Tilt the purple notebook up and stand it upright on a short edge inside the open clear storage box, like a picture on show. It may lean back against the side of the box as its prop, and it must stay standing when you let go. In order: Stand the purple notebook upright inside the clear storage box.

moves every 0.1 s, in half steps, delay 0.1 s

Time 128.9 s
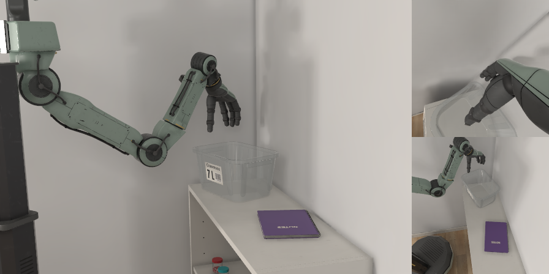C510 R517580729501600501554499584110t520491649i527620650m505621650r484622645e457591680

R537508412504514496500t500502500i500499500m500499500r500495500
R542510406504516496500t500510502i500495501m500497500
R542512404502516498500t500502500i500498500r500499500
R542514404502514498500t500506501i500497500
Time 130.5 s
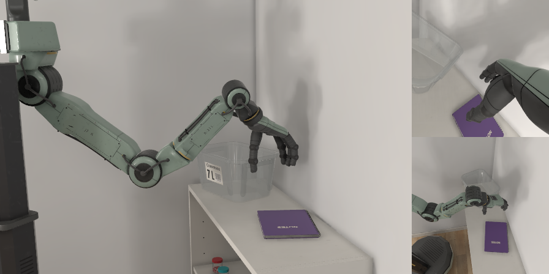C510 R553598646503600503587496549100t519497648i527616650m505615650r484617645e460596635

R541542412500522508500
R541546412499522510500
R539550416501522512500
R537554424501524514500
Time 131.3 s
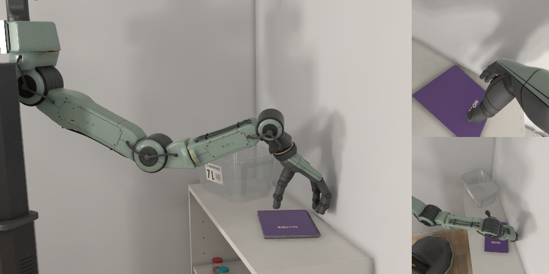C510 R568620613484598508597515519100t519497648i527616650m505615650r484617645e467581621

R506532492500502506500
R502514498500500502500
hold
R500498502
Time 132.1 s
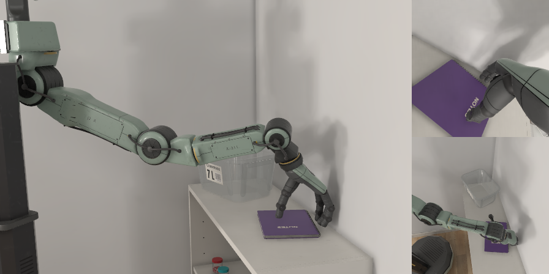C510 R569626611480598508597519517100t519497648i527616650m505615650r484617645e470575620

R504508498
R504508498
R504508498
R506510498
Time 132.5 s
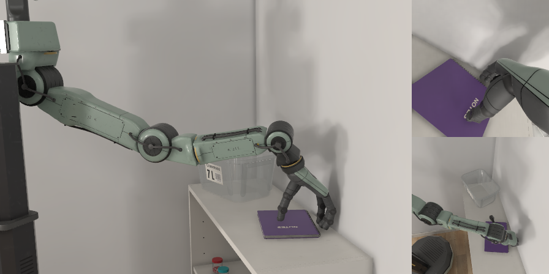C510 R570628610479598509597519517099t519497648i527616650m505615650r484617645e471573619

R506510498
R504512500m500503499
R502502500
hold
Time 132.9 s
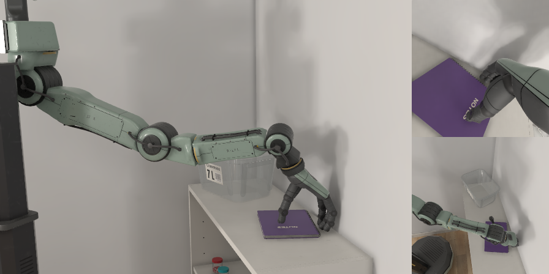C510 R570629610481598509597517517099t520497648i527616650m506613650r484617645e471572619

Rm499504500
Rm499505500
Rm499506500
hold
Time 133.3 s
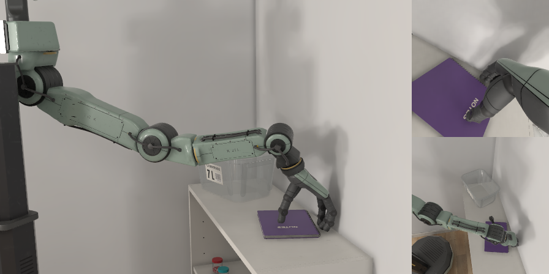C510 R570629610481598508597518517099t520497648i527616650m505614650r484617645e471573619

hold
R492500502m499506499
R478498501m499507499
R464498500m500502499
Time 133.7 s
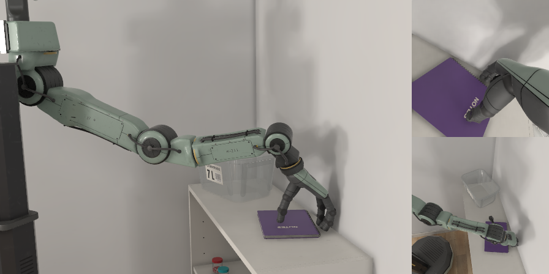C510 R569629610480598508597518517102t520497648i527616650m505619649r484617645e470574619

R452500499m500498500
R440500500i500498500m500496501
R436500500
R436500500i500497500
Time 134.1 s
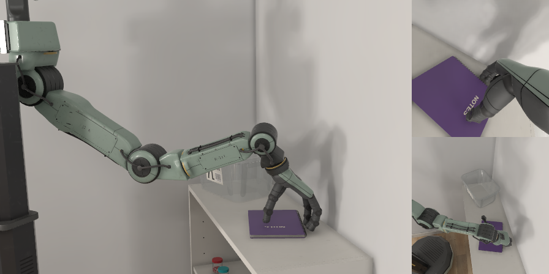C510 R558629610481598508597518516101t520497648i527617650m505617650r484617645e462588620

R436500500
R436500500
R436500500
R436500500i500497500
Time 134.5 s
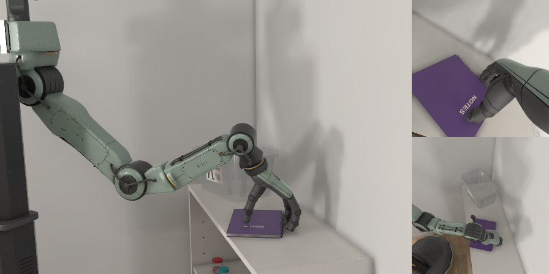C510 R544629610481598508597518516100t520497648i527616650m505616650r484617645e453600621

R436502500
R442502501
R452500499i501498501
R462500500i501499501
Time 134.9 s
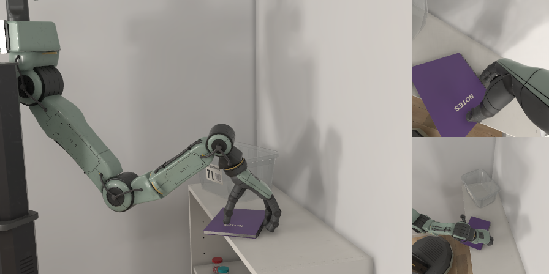C510 R531629610481598508597518516100t520497648i527615649m505616650r484617645e444609622

R472500500
R484502501
hold
hold
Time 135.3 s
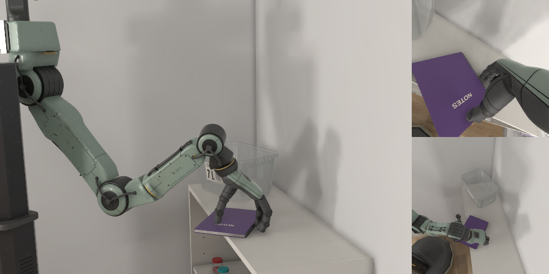C510 R526629610480598508597518516100t520497648i528616650m505616650r484617645e440612622

hold
hold
hold
R500486498502498494500t500502500i499500500m501499500r500498500
R498474496505498488500t500505501i499499500r500495500
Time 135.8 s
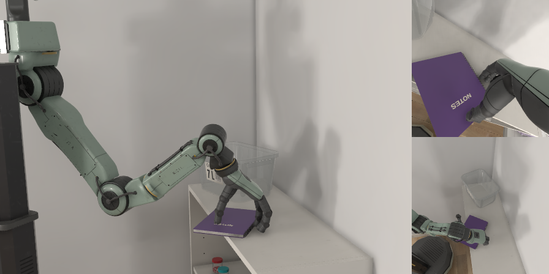C510 R526629610480598508597519517100t520497648i528615650m505616650r484617645e440612622

R488470491509496481500t500515502i499493501m500496500
R479474489511494477500t500521501i500489501m500494500r500496500
R461488484514494473500t500499499i500500499m500498499
R447500479516494471500t500494499i500501499m500497500r500496500
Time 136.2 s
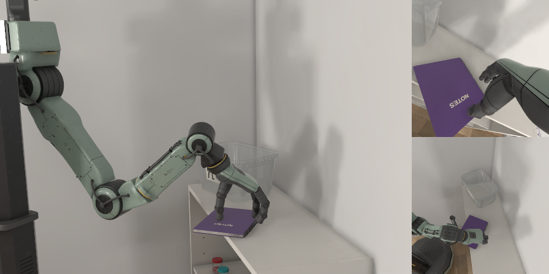C510 R524623609493599514598504521080t520511650i527608651m505612650r484612645e435615620

R435510476516492469500t500493499i500499499m500495500r500496500
R429514474514492469500t500506500i500498500m500498500r500496500
R425516475514492471500t500499500m500499500r500499500
R427518478516494471500t500501500i500498500m500497500r500496500
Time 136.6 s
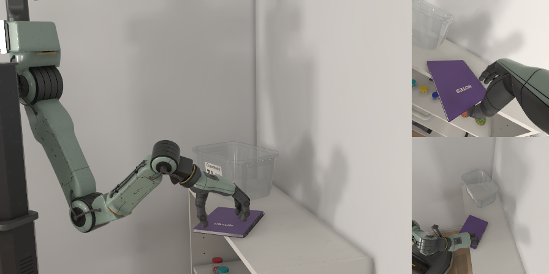C510 R512624604516596524594478525081t520507649i527607650m505608650r484607645e417624619

R433520480516494471500t500502499i500495500m500495500r500495500
R441520482516492471500t500502500m500495500r500495500
R455522485514492471500t500503500i500495500m500495500r500496500
R469522488514492471500t500504500i500495500m500495500r500495500
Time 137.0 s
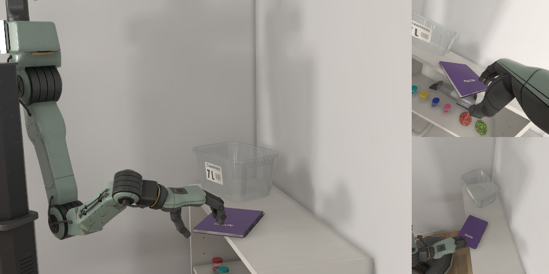C510 R498627600536586536585454526075t520510649i527603650m505604650r484602645e401630624

R484522493516492471500t500503500i500495500m500495500
R498522498516492469500t500504500i500495500m500495500r500496500
R508520502514492469500t500504500i501495500m500495500r500497500
R514518505514494471500t500504500i501495500m500495500r500496500
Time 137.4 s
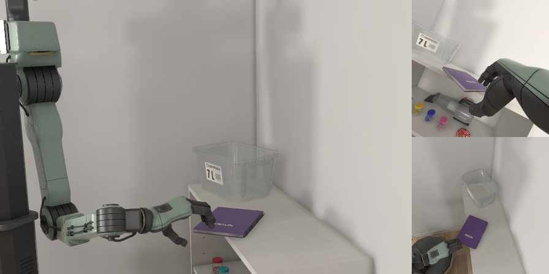C510 R494631599553571547569432524065t520513649i527597650m505598650r484597645e395632627

R516518507514494471500t500504500i500496500m500496500r500496500
R517518511514494471500t500504500i500496500m500496500r500495500
R521516513514492471500t500504500i500497500m500496500
R523516515514492469500t500504500i500496500m500496500r500496500
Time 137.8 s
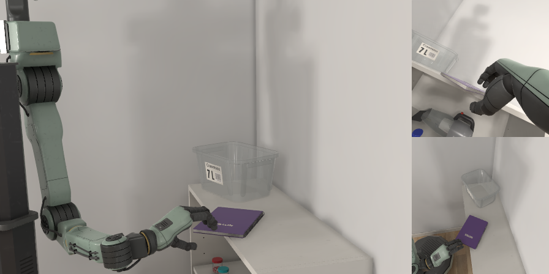C510 R498634601565551557550416519054t520518649i527592650m505592650r484592645e396631626

R523514517514494469500t500504500i500496500m500496500r500497500
R523508517514494471500t500505500i500496500m500496500r500496500
R525506520514492471500t500505500i500497500m500497500r500496500
R525502518514492471500t500505500i500496500m500496500r500496500
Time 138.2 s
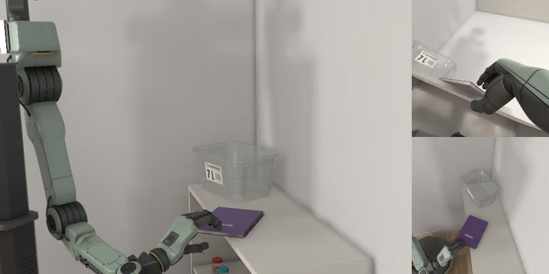C510 R504636605571528565527404511044t520523649i527587650m506587650r484588645e402629622

R521500515512494473500t500505500i500496500r500497500
R517502513509496479500t500506499i500496500r500495500
R512502509507496484500t501517496i500491498m500495499
R506498504505496488500t499502500i500498500m500497500r500498500
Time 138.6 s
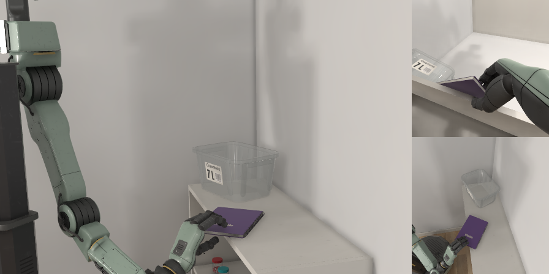C510 R508635608572506570506400503034t520530649i527582650m506583650r484583645e412625616

R502498502502498494500t500501500i500498500m500499500
Rt501509498i500494499m500497499
Rt500497501i500501500m499500500
hold
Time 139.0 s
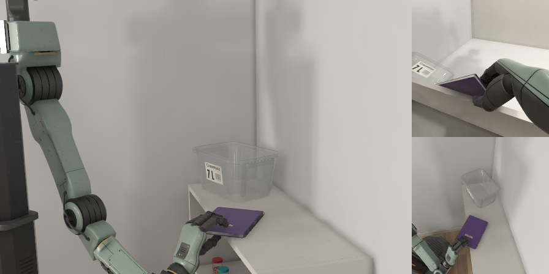C510 R509635609571500571500400500021t520538647i527576649m506579649r484580645e416623614

Rt499493502i500502501m500500501r500498500
Ri500497501m500496501r500495500
hold
Ri500495500m500494500r500495500
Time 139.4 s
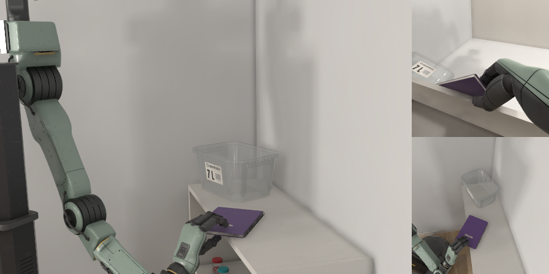C510 R509635609571501571501400501025t520533649i527577650m505578650r484578645e416623614

Ri500494500m500494500r500495500
R500498500i500494500m500494500r500495500
R500498500498500500500i500494500m500494500r500495500
R500498500i500493500m500494500r500495500
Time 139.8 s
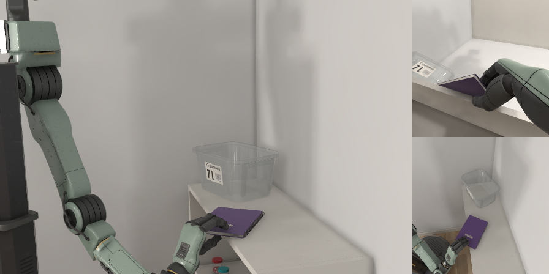C510 R509635609571501571501400501019t519533649i527570651m505571650r484572645e416623614

R500498502t500505499i500496499m500498499r500494500
R500496502498500502500t501516496i499492496m501496497r500494500
R502494502496500502500t502526492i499486494m501494496r500495498
R500490502494500502500t503531488i499483492m501492496r500494498
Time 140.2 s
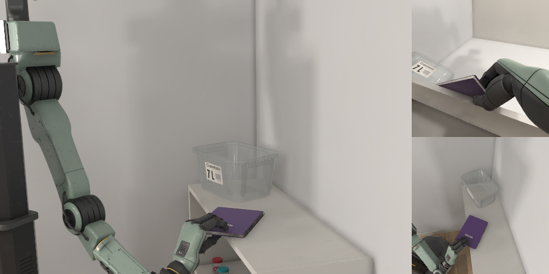C510 R509634609571502571501400502010t520537648i527566650m505567650r484566646e415623615

R500482502490500501500
R500466504482498503500t504532488i499482492m500492497
R502448506474498504500r501495498
R503440512468500506500r501495498
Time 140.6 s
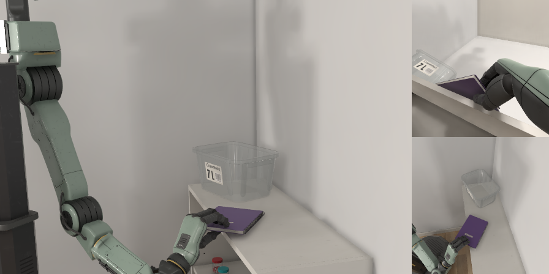C510 R510630610570510571503401512007t520539648i527565649m506565649r483564646e413625616

R505436516465500508500
R507432520467500510500
R509428525467500510500
R508414529467498508500
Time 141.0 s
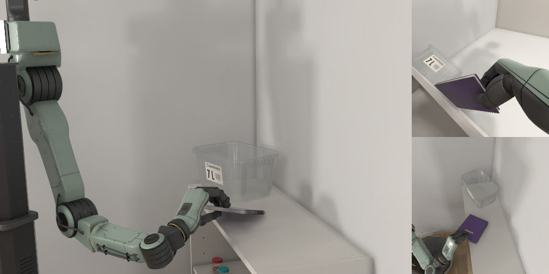C510 R511618613568533565510408537007t520540648i526566650m505565649r484563645e409627619

R506398530470498504500t502530487i500480491
R502392530474500502500
R500392530476502501500t501528488i501477490
R498390530480504501500
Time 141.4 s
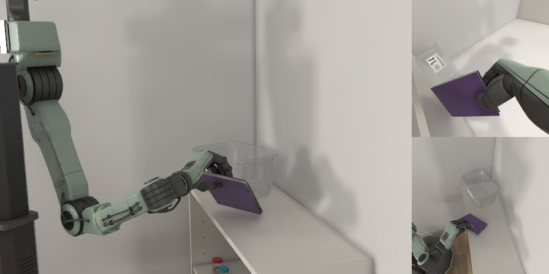C510 R512598619565552555515420559006t521542647i524568650m505566650r484563645e414625617

R498392532482506503500
R500394534482508505500
R500394534482512507500
R500394540483516509500
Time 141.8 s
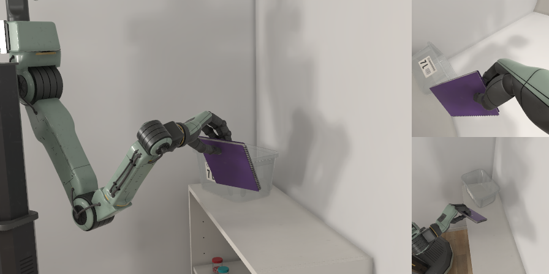C510 R513574626565563542521432570006t521542647i527568651m505566650r484563645e424619613

R497400548483518509500
R494420568485518509500t500527489m501491495r501495498
R491444588488518507500
R486468601492518504500
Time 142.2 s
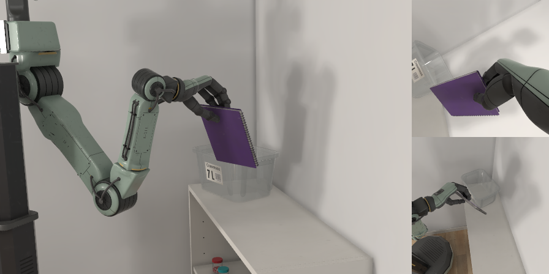C510 R512554636564573524536445575006t521542647i527568651m505566650r484563645e441607612

R482486607496516502500
R480496607500512500500
R478498601502512500500
R478498595500510498500t499527489
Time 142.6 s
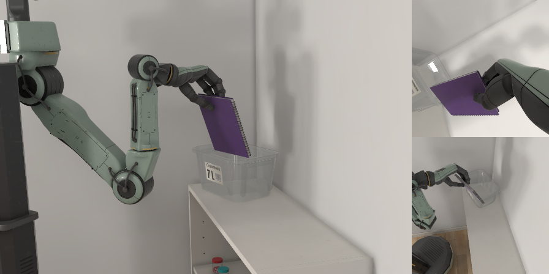C510 R509550659564576512547449572006t521541647i527568651m505566650r484563646e450605629

R480496593500508498500
R481498589500508500500
R483498583500508500500
R486498569500506498500
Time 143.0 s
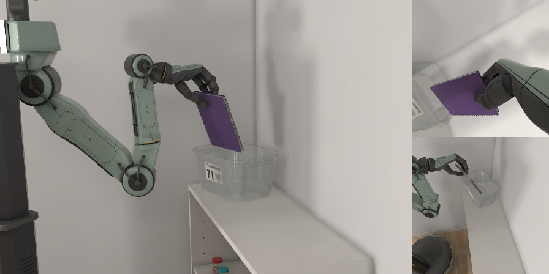C510 R505550679565576507552449568006t521541647i527568650m505566650r484563646e451606651

R489496549500504498500
R492496528t498527490
hold
hold
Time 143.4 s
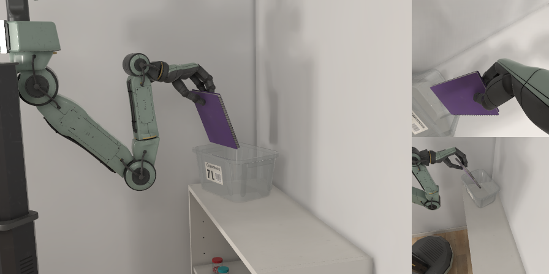C510 R503550691565576505555449567006t521541647i527568650m505566650r484563646e449606664

hold
R500502500
R502512504
R504524508496500500500
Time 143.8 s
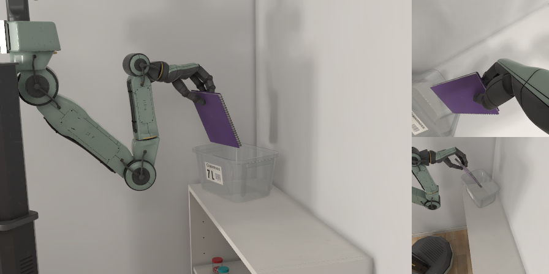C510 R503550691565576505554449567007t520540648i527567650m505565650r484563646e449606664

R507542512492498504500
R513554517490498505500
R517564519489500509500
R519570521487500511500
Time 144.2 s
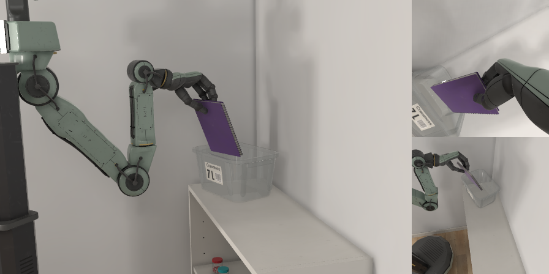C510 R505559694563578501555454570007t520540648i527567650m505565650r484563646e443611664

R519574521485500511500
R515572519487500513500
R513564515489500513500
R513552513491500510500
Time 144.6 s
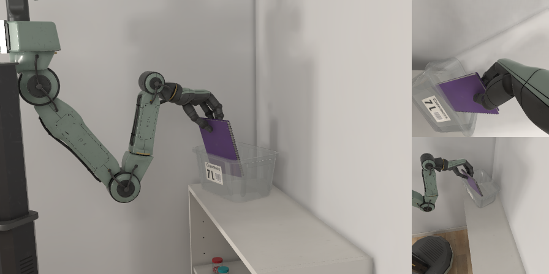C510 R509576698554584493559468574007t520540648i527566650m505565649r484563646e435616666

R510538509494500508500t498529489i499479491m500492496r500494497
R504524506496500504500
R500510504
R500500500500500500500i503476489r501496498
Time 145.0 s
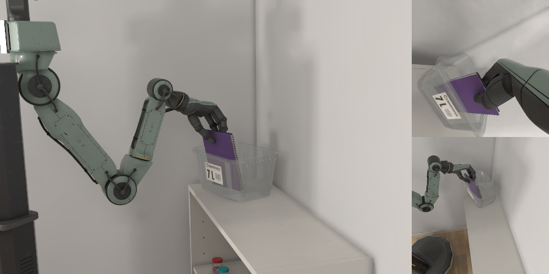C510 R511586700549587488561476575006t519540648i523567650m505565649r484562645e432618666

hold
hold
R496502498498500502500t498530488i498482492m501493497
R492504498496498504500
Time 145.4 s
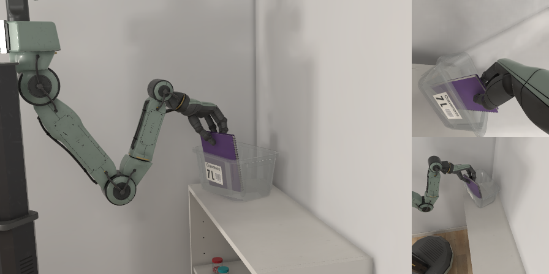C510 R511586700548587488561476575007t519539648i530564650m505565649r484564646e432618666

R492506496498498504500
R492506496498498504500
R494506496
R496506498498498502500t499523492i497487494m501495497r500496498
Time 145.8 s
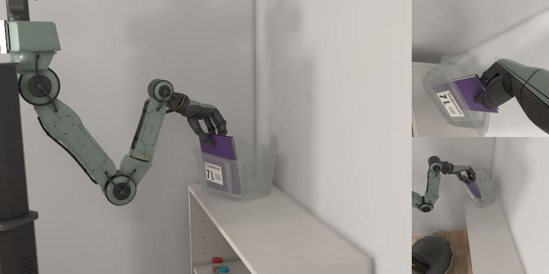C510 R510588699546588487561479576007t519539648i530565650m505565650r484564645e432618666

Rt499508498i499496498m500498499r500499499
R498502500500500500500t500499500i501500500m500501500r500501500
Ri501500500
Rt500499500i501500500m500501500r500501500
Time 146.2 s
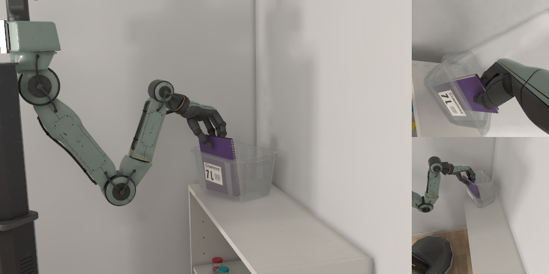C510 R510589699545588487561481577009t520538649i529566650m505566650r484564645e432619665

Ri500500499m500501500r500502500
Rt499498500i500502500m500503500r500504500
Rt499495499i500509499m500508500r500508500
Rt500493499i499513499m500511500r500510500
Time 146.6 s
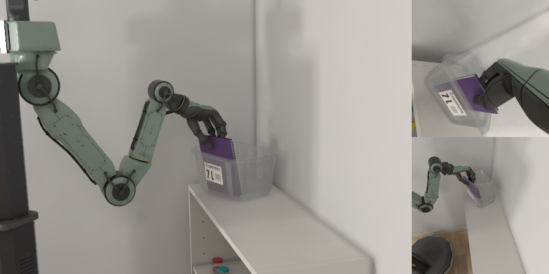C510 R510589699545588487561480577013t520536649i530568650m505567650r484567645e431619665

Rt500496500i498509500m500509500r500510500
Rt500500501
Ri499501500m500503500r500505500
R498494498t500498500i499504500m500505500r500506500
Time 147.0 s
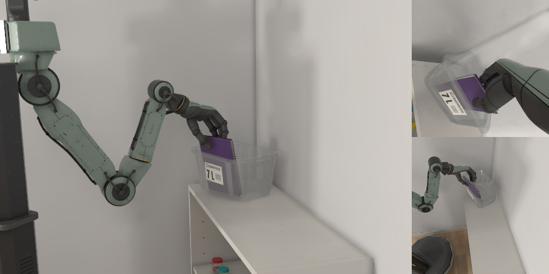C510 R510589699545588487561480577030t519530649i528580650m505578650r484578645e431619665

R496484498500500496500t500493500i499508500m500508500r500509500
R494470496502500492500t500490500i500510500m500510500r500510500
R492456494504500492500t500489500i500511500m500511500r500511500
R488442491505500488500t500491500i500508500m500509500r500508500
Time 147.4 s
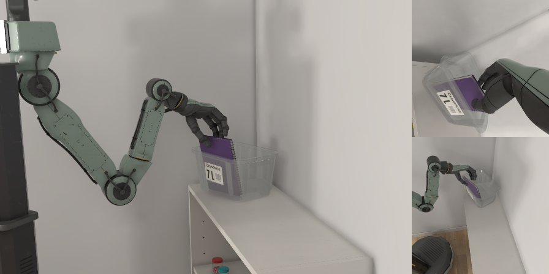C510 R509586698548587487560478577043t519525649i527587650m505587650r484588645e432618666

R487430489507500484500i500505500r500505500
R487430489507500486500
R488436491505500488500
R492450494503500490500
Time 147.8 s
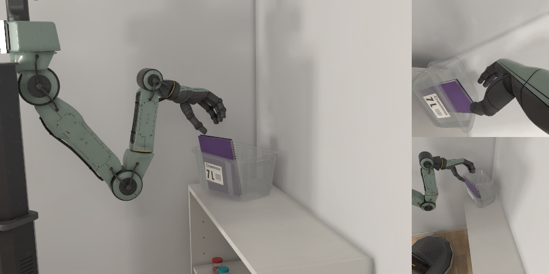C510 R507571696556582491557468575060t519517649i527595650m505596650r484596645e438614667

R494466496502500492500
R496480498
R498492498
hold
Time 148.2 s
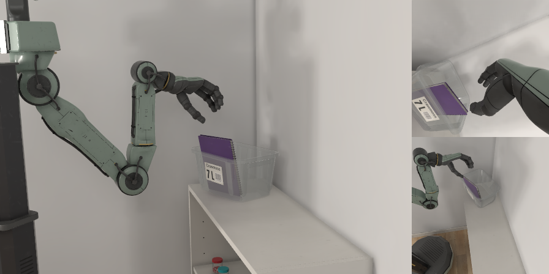C510 R505563695561579493555464575060t519516649i527595650m505596650r484596645e442611668

hold
hold
hold
hold
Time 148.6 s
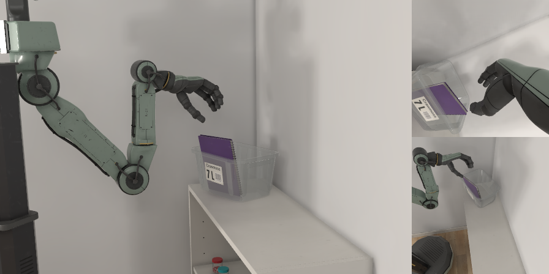C510 R505563695561579493555464575060t519516649i527595650m505596650r484596645e443610668

hold
hold
hold
hold
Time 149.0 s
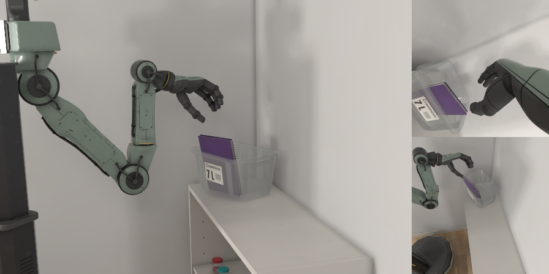C510 R505563695561579493555464575060t519516649i527595650m505596650r484596645e443610668

done
